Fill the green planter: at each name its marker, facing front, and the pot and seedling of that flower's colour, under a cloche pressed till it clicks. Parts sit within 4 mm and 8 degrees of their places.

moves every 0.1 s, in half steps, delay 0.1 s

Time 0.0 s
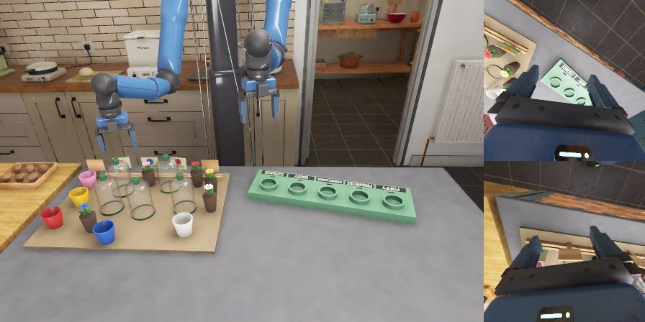C530 R392628499500600500596500528094e425589569 L513600490500600500596500528094e529567564

hold
R500498500 L500500500498500500500
R500494500 L502498502496500500500
R500490500 L508498505492502501500
R500490500 L515498509486504501500
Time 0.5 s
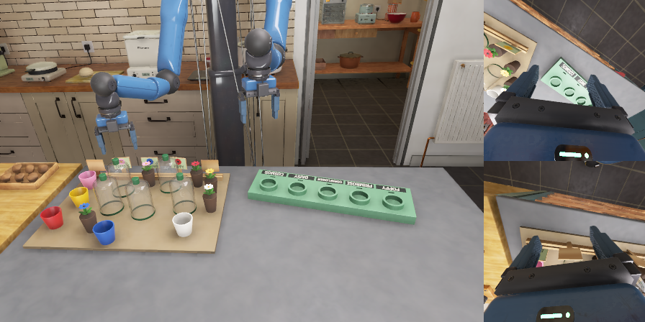C530 R392628499500600500596500528094e425589569 L513600490500600498596501528094e529567565

R500486500496500502500 L525496514480504500500
R500482500492500505500 L538492523476506498500
R504476500486500505500 L551492532474510496500
R510470497480500506500 L561490539471512494500
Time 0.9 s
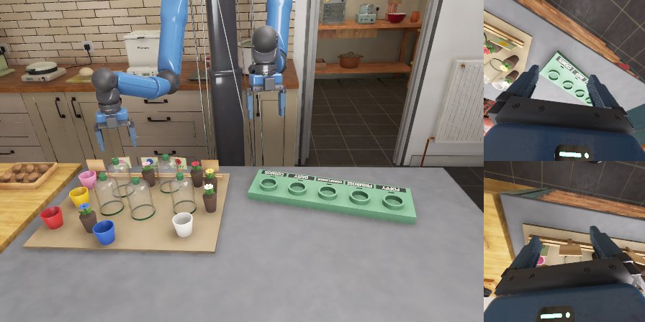C530 R392625499498600496596503528094e425589570 L520599494500598482597504523094e532576573

R524464498476500504500 L572488546473514492500
R540458499472498500500 L578486552475514492500
R560458499471498494500 L581486554475514492500
R578458500473498490500 L579488554477514492500
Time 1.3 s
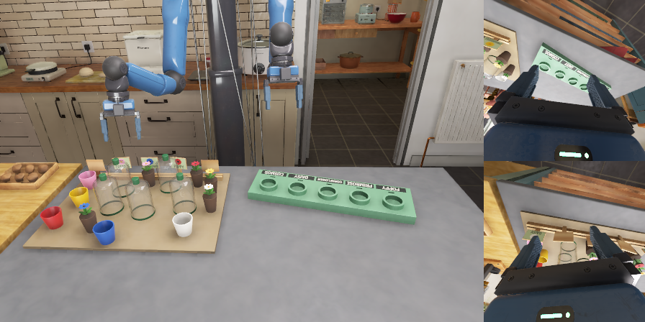C530 R399616498497597477596510527094e429592577 L536596504502592462599503511094e539586590

R591458503475498486500 L579488554479516494500
R595460504475496484500 L579486554480516496500
R597460504477496486500 L579486556480516496500
R597460504477498486500 L577486556482516497500
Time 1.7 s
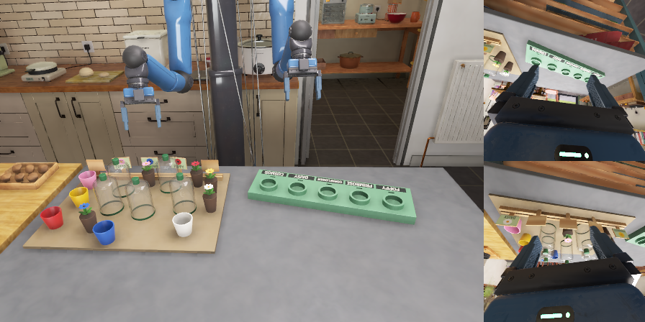C530 R419607499507591458596506527094e435594588 L553593516500585447600500499094e545593608

R595462504477498486500 L577486556482516499500
R591464505479498488500 L577486556482516501500
R579470504481500489500 L575488554482516501500
R562476503485500491500 L570488551482514503500
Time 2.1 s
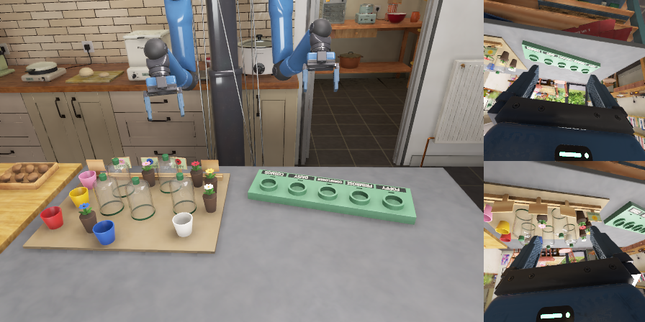C530 R439599500515582444596502528094e439595598 L570590529492576436599499486094e546595621

R544484500490500495500 L560490543484512503500
R526492500494500496500 L549492536488510503500
R512498499 L534494525492508503500
L519496515496504502500
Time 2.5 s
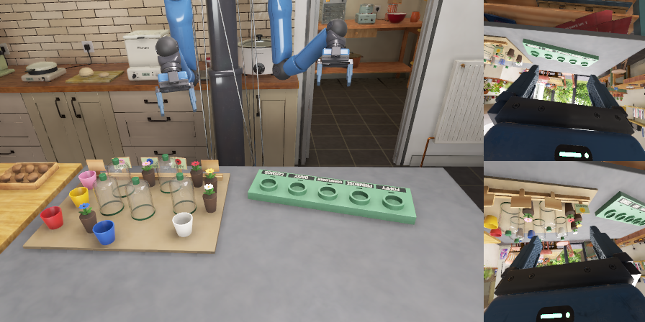C530 R448596500517577439596500527094e439595603 L583588538484568429597499477094e546595625

L508498505
L502500502500500500500
hold
hold
hold
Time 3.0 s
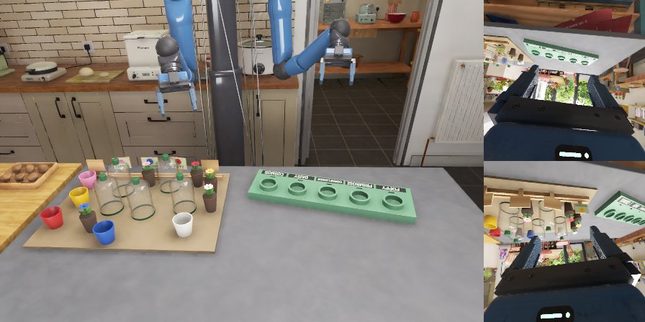C530 R448596500518577439596500527094e439595603 L584588540482567428597500476094e546595625

hold
B503501500
B508503500
R502500500 L502500498 B513506500
B518508500
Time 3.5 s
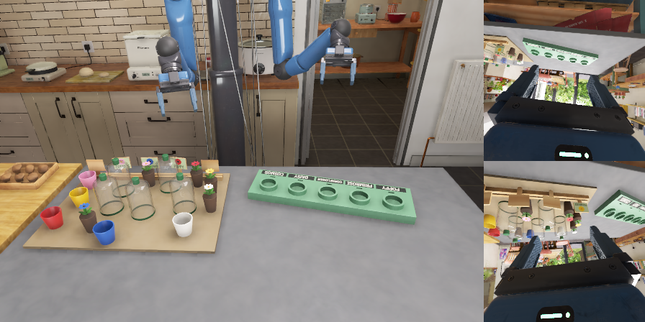C530 R449596499518577438596500527094e440595601 L585587538483567428597499476094e547595624

B523510500
B527512500
B530513500
B532514500
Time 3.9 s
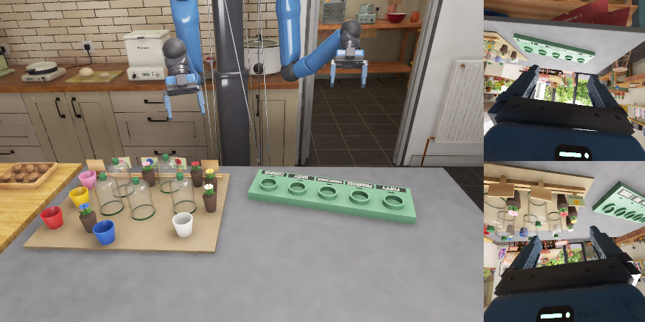C530 R457596490518577439596500527094e447595593 L593587529482567428597500476094e554595616

B535515500
B537516500
B539517500
B539517500
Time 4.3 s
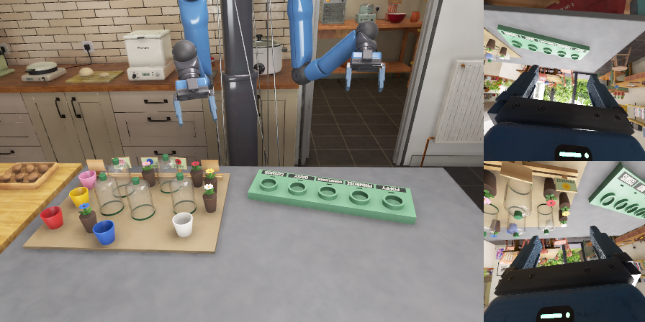C530 R468596476518577439596500527094e457595581 L604587516482567428597500476094e565595603

B539517500
B538517500
R498498502498500500500 B537516500
B535515500
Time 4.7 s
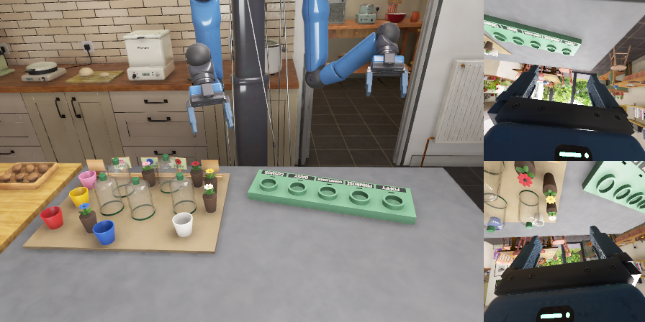C530 R480596461518577439596500527094e469595566 L617588501482567428597500476094e577595588

B532514500
B529513500
B525511500
B521509500
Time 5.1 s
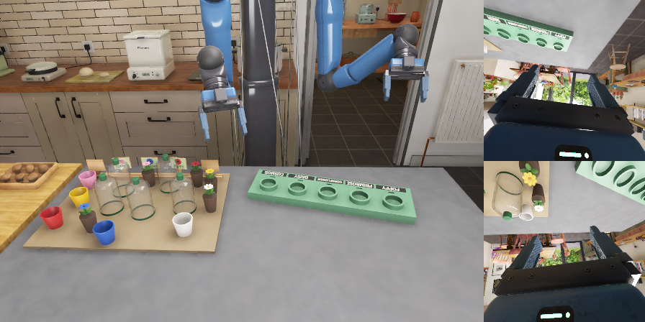C530 R490596450518577438596500527094e479595554 L626588489482567428597500476094e587595576

B516507500
B511505500
B506502500
hold
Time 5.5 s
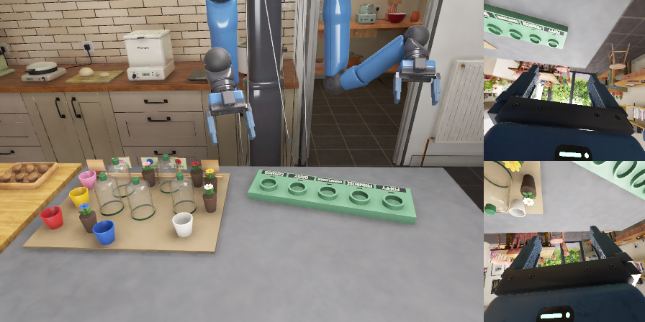C530 R494596444518577438596500527094e485595548 L631588484482567428597500476094e593595570

hold
hold
hold
R502500498
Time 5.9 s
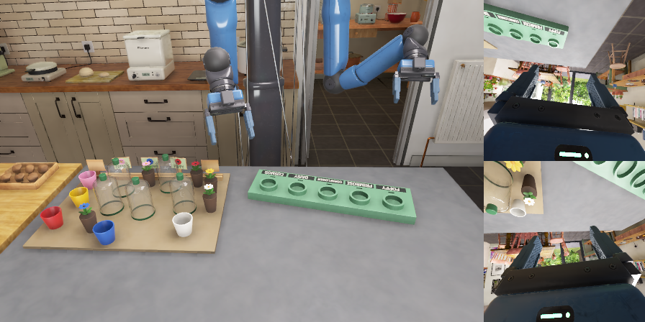C530 R494596445518576438596500527094e485595548 L630587484482567428597500476094e593595569

hold
hold
hold
hold
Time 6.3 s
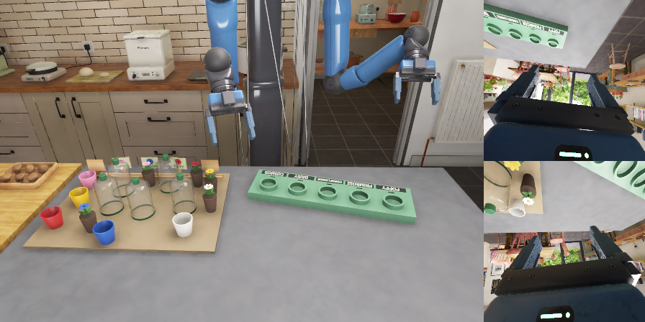C530 R494596444518577438596500528094e485595547 L631588484482567428597500476094e593595569

R502500506
R509502513502500500500
R518508525506500502500
R527514538508500503500
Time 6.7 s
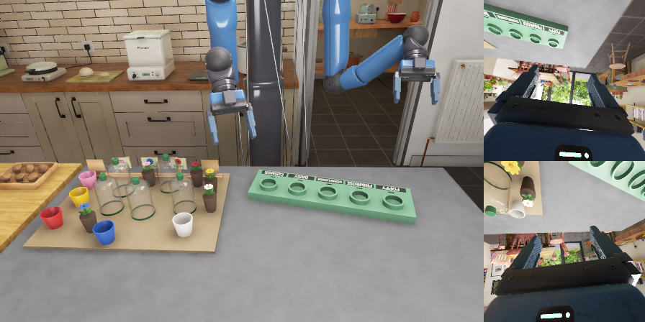C530 R495596446518577439596500527094e485595548 L631587484482567428597500476094e593595569

R536520551512500503500
R545526565514500505500
R550530570516500505500
R550530572516500503500
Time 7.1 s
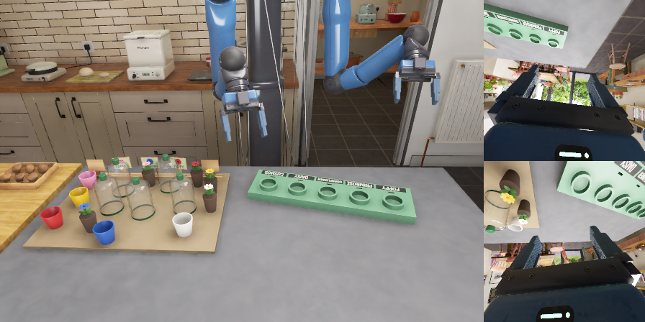C530 R504601459515583447596501527094e483594556 L631588484482567428597500476094e593595569

R550530572516500503500
R547530566516498505500
R539526555514498503500
R530520544510500501500
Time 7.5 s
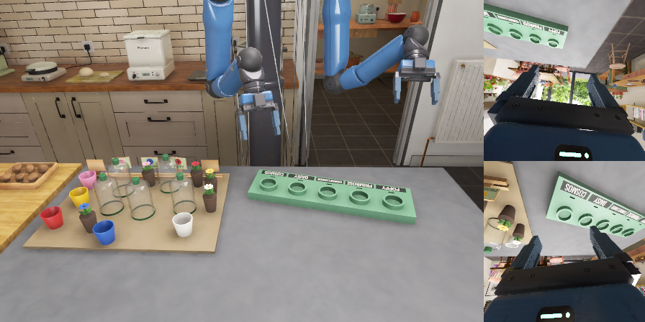C530 R515608474512589457596500528094e476593562 L631587484482567428597500476094e593595569

R520512528506500502500
R511506515504500502500
R505502508
hold
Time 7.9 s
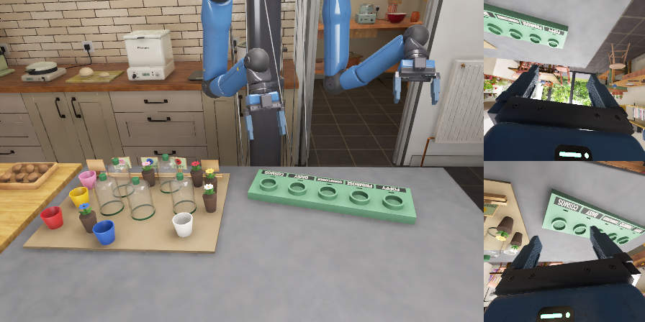C530 R519610479511591460596500527094e472592562 L631587484482567428597500476094e593595569

R500500500
hold
hold
R494502500502500500500
R484504499504502500500
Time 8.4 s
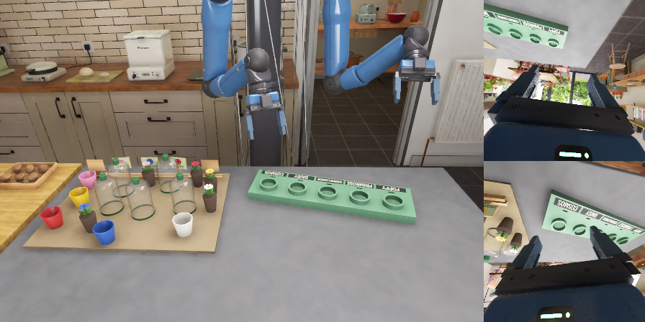C530 R519610479511591461596500527094e472592562 L631588484482567428597500476094e593595569

R468506499506508502500
R450510498508512503500
R430518498512514503500
R413524497516518503476
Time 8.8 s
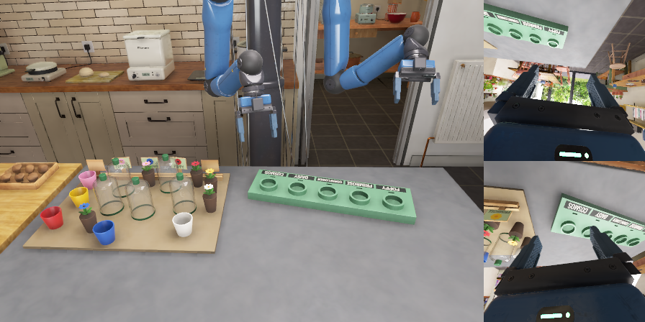C530 R510612479508594466598500521094e474592564 L631588484482567428597500476094e593595569

R403526496518520503500
R401528496518520503500
R403528496518522503500
R409526497518520503500
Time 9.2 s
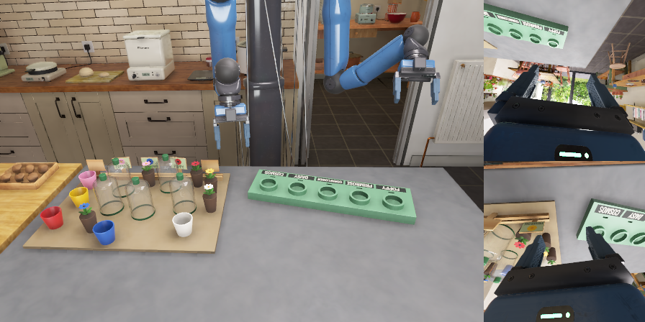C530 R489619478503598478600499506073e483592565 L631587484482567428597500476094e593595569

R424520498516516503500
R442516499512512501500
R462510497506508502500
R480504500504506502500
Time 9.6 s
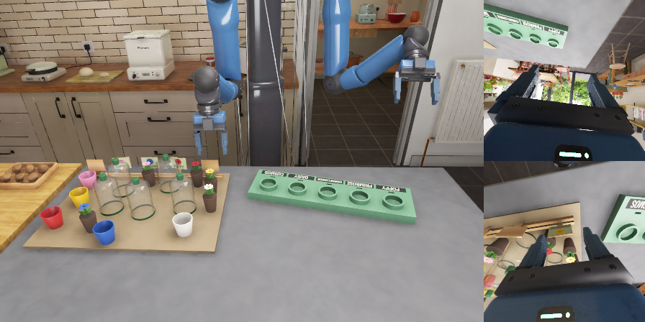C530 R474623478501599489600499495070e488594558 L631588484482567428597500476094e593595569

R492500501
R498500500
hold
hold
hold
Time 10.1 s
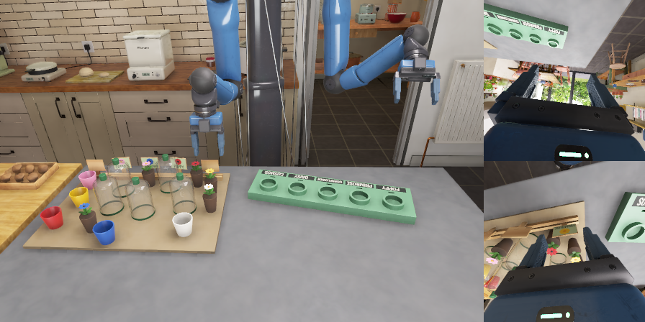C530 R472623478500599490600500493070e488594556 L631588484482567428597500476094e593595569

R498510500
R498520502
R500528502
R500532500
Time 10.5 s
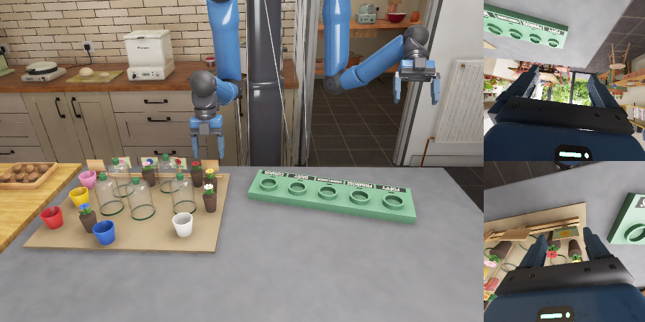C530 R472626478500599490600500493070e488594557 L631588484482567428597500476094e593595569

R500530500
R500522500500500502481
R500514500
R500508500
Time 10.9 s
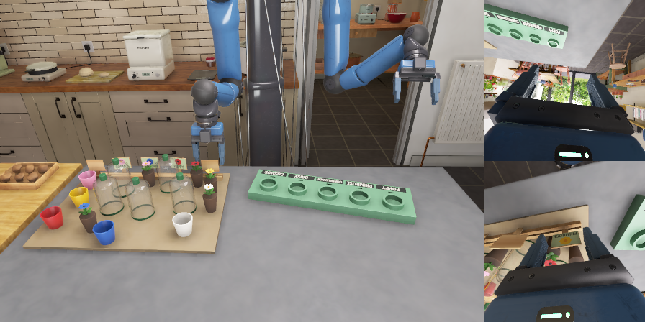C530 R472632478499599490600500493070e488594559 L631588484482567428597500476094e593595569

hold
hold
hold
hold
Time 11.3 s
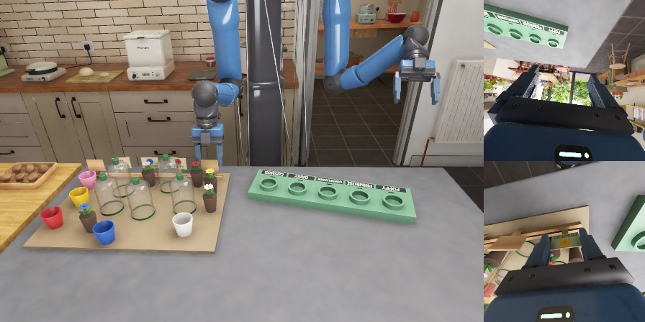C530 R472633478499599490600500493055e488594560 L631588484482567428597500476094e593595569

R500500500500500500495
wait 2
R500494500
R500488500
R500484500
R500480502498500500500
R500472500496500500500
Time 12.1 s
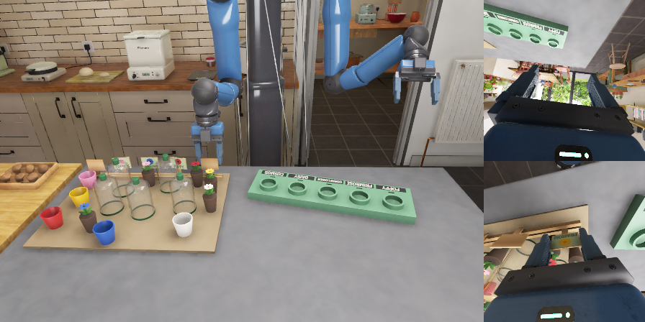C530 R472631478499599490600500493055e488594559 L631588484482567428597500476094e593595569

R502464498494500500500
R512456495488500501500
R523454490484502501500
R543456487482502499500
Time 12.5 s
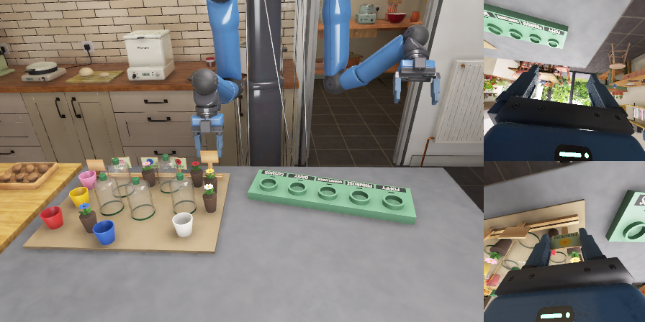C530 R473623477498599484600501493055e488593560 L631588484482567428597500476094e593595569

R561460483484502497500
R579474480488504495500
R590488477491504493500
R598498476497504490500
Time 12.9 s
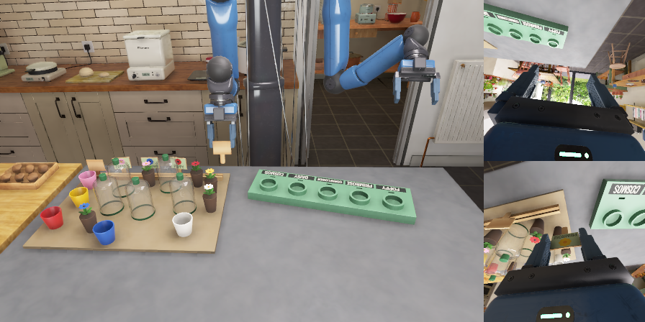C530 R486615474499596473600499490055e484593561 L631587484482567428597500476094e593595569

R601506478501506490500
R601510478501506492500
R603510478501504492500
R603510480503504492500
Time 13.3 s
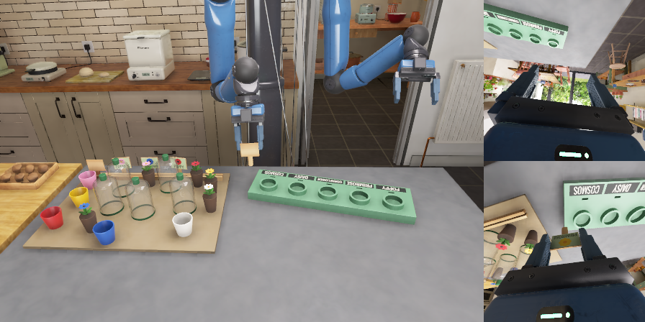C530 R508616469503596472599493486055e481595553 L631588484482567428597500476094e593595569

R601512480506504494500
R601512478506504496500
R601512478508506495500
R599512480508506497500
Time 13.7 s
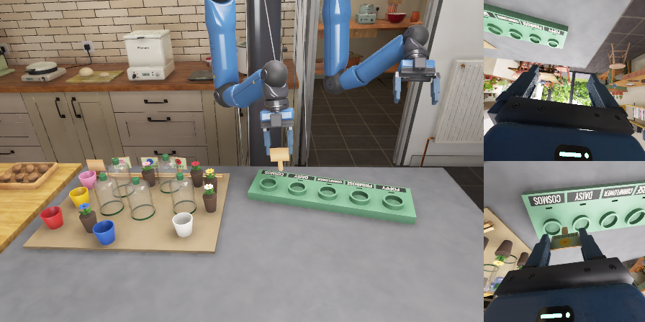C530 R530618464506596474598490483055e487595540 L631587484482567428597500476094e593595569

R599512480508504499500
R599510480508504501500
R599510480510506503500
R597512480510506503500
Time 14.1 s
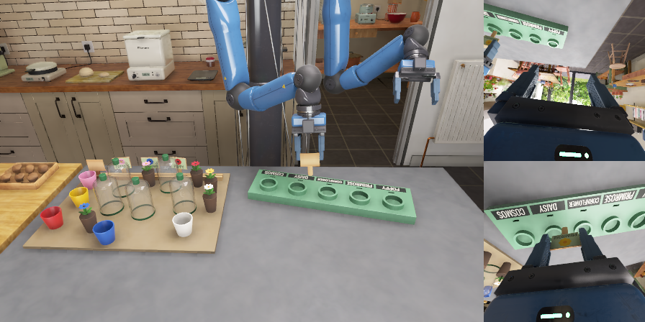C530 R552621460505598480597491478055e499592527 L631588484483567428597500476094e593595569

R597512480508506503500
R593512481506504506500
R585512481506504506500
R569512484506504504500
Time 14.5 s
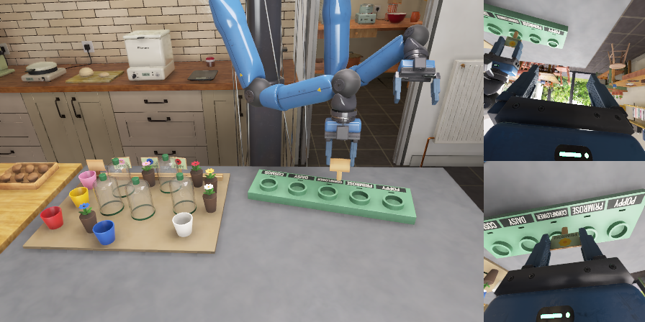C530 R573624456500599487596497473055e516585515 L631588484482567428597500476094e593595569

R553512490504504502500
R534508493502502502500
R518504497
R506502498
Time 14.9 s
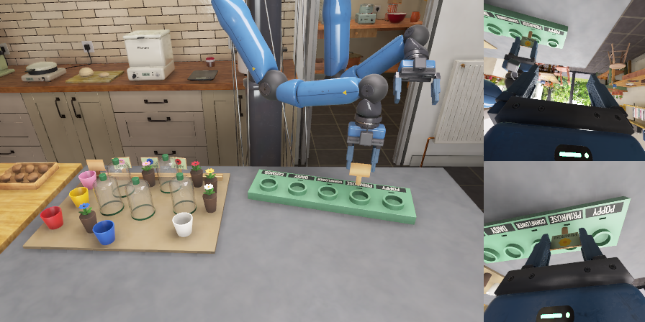C530 R586626453497599490596500471055e526578509 L631588484482567428597500476094e593595569

hold
hold
hold
R500500500
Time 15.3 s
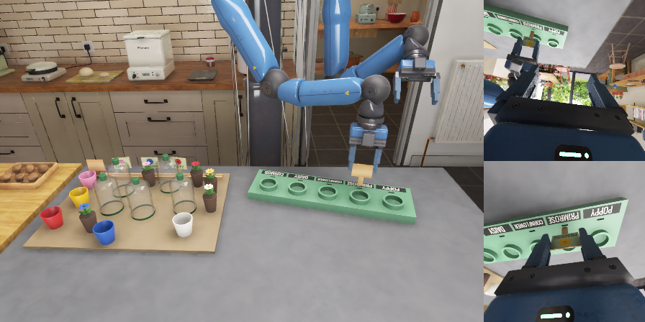C530 R586627453497599490596500471055e527577509 L631588484482567428597500476094e593595569

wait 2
R500502500
R500506500502500500500
R500508500
R500510500
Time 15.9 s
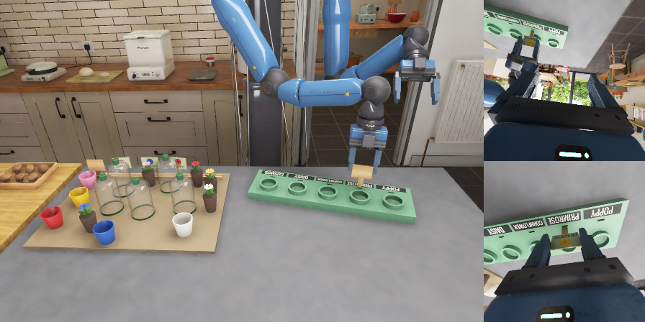C530 R586628453497600491596500471055e527577509 L631588484482567428597500476094e593595569

R500512502
R500510502
R500506500
hold
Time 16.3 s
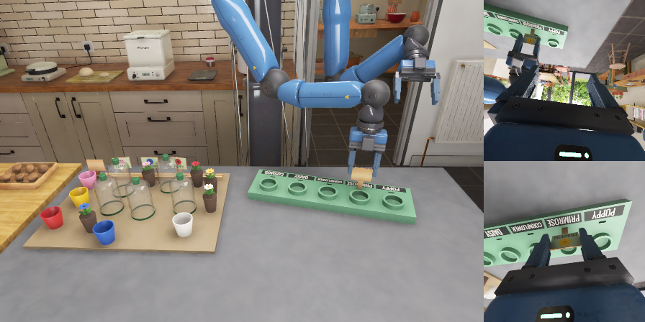C530 R587630453497600491596500471055e527577509 L631588484482567428597500476094e593595569

hold
hold
R500506500
R500512502
R498514502
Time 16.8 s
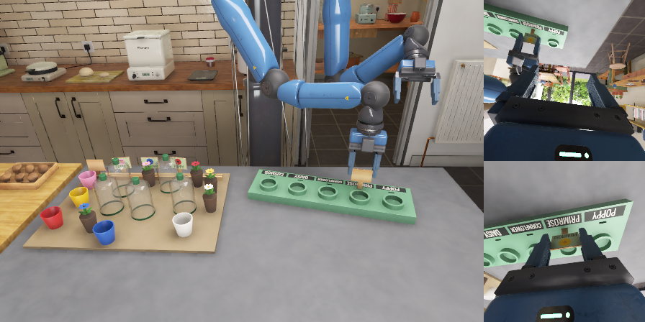C530 R587631453497600491596500471055e527577509 L631588484482567428597500476094e593595569

R498512500
R500508500
hold
R500500500
